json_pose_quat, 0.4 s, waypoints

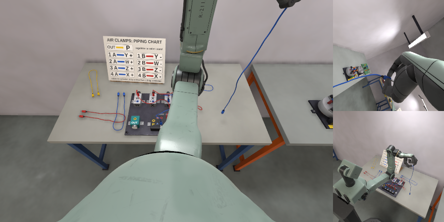R 496 -308 679, -26 -65 -71, 46 -73 50, 0, tips 24 41 129, 25 67 131, 8 54 75, -13 52 67. Base. Head 0 56. Camera 101 0 811, 56 0 -83, 0 -100 0
{"arm": {"position": [0.496, -0.308, 0.679], "rotation": [0.318, 0.907, 0.183, -0.206], "gripper": 0.000, "thumb": [0.024, 0.041, 0.129], "index": [0.025, 0.067, 0.131], "middle": [0.008, 0.054, 0.075], "ring": [-0.013, 0.052, 0.067]}, "base": [0.000, 0.000, 0.000], "head": [0.001, 0.977]}

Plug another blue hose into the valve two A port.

{"arm": {"position": [0.503, -0.322, 0.678], "rotation": [0.318, 0.903, 0.209, -0.200], "thumb": [0.023, 0.046, 0.127], "index": [0.025, 0.063, 0.129], "middle": [0.008, 0.053, 0.076]}}
